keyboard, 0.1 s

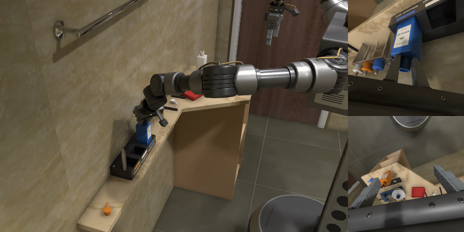R 446 550 1480, 0 100 0, -48 0 -87, 110. L -124 795 1169, -27 85 46, -87 0 -50, 23. Base. Camera 1743, 0 55 84, 100 0 0

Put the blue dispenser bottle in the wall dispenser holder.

L> w1 x9
